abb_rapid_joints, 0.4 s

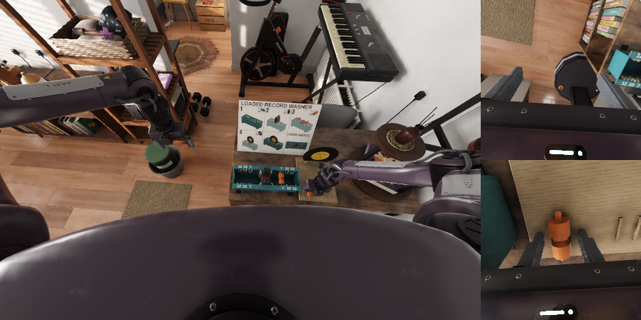R joints 54 57 -116 79 -31 -10 -61, 337 -380 776, 0 0 -100, -13 -99 0, 50. L joints 96 47 -113 99 -71 1 142, 476 235 1052, 0 0 -100, 0 -100 0, 110. Torso joints 917. Base. Camera 119 -4 1607, 45 -2 -89, -5 -100 0
T_ROB_R: MoveAbsJ [53.5,56.9,-115.7,79.1,-30.9,-9.8,-60.9], vmax, fine, tool0;
T_ROB_R: g_MoveTo 49.8;
T_ROB_L: MoveAbsJ [95.7,47.2,-113.1,99.4,-70.6,0.8,141.6], vmax, fine, tool0;
T_ROB_L: g_MoveTo 110.0;
Set_torso [916.8];
Set_base [0.0,0.0,0.0];

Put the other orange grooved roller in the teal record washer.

T_ROB_R: MoveAbsJ [53.5,56.9,-115.7,79.2,-30.8,-9.8,-61.0], vmax, fine, tool0;
T_ROB_R: g_MoveTo 9.8;
Set_base [0.1,-0.1,0.0];
